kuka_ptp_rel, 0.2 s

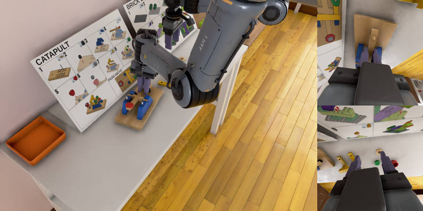R joints -5 1 -7 95 1 -90 6, 400 -203 107, 0 0 -100, 0 -100 0, 60. L joints 7 6 -36 79 -25 -90 -23, 374 85 65, -2 20 -98, -99 -11 0, 15. Torso joints 563. Base. Camera -43 705 782, 33 -59 -73, -87 -50 1

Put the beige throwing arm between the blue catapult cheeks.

L: PTP_REL {A1 -0.68, A2 -0.40, A3 1.19, A4 2.22, A5 -0.53, A6 -2.08, A7 -0.47}
L: GRIP(0.3)
